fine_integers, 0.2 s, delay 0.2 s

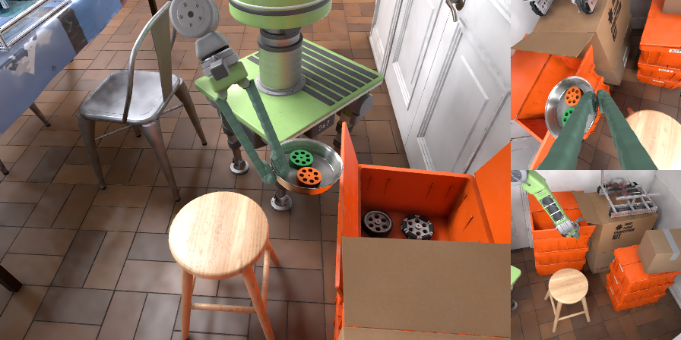R 549 536 792, -4 58 -81, 91 -31 -26, 4. Camera 876 911 1318, -41 -55 -72, -77 64 -5
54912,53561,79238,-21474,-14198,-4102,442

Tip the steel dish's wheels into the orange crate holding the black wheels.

49274,61664,80245,-20811,-15670,-4114,0
